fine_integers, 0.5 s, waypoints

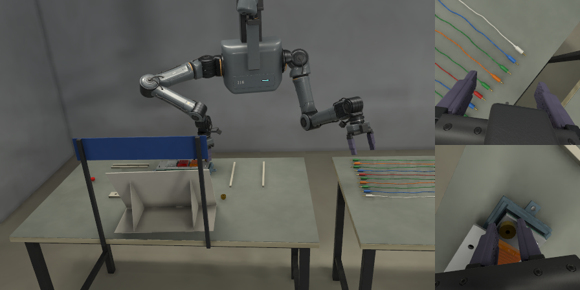R 248 -288 63, 0 0 -100, 80 60 0, 31. L 553 435 187, 39 15 -91, 34 -94 0, 94. Base. Camera 2117 -220 958, -91 0 -40, 3 100 -7
24802,-28816,6282,-14056,-28044,5,3070,55342,43477,18696,-29495,-5233,-6491,9400,0,0,0

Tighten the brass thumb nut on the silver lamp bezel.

24835,-28820,6297,-23349,-20909,-39,1271,55338,43468,18689,-29495,-5232,-6490,9400,-6,10,-1
